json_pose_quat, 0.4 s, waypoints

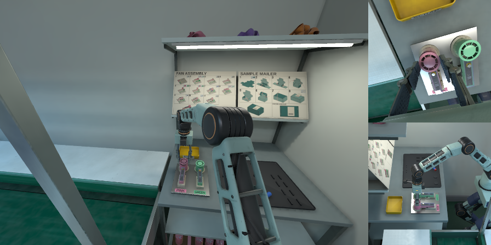R 598 117 95, 0 1 -100, -14 -99 -1, 50. Camera 12 132 605, 91 -3 -42, -3 -100 0
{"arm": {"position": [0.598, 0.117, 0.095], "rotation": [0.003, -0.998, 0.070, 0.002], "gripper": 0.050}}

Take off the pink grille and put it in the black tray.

{"arm": {"position": [0.586, -0.024, 0.107], "gripper": 0.040}}
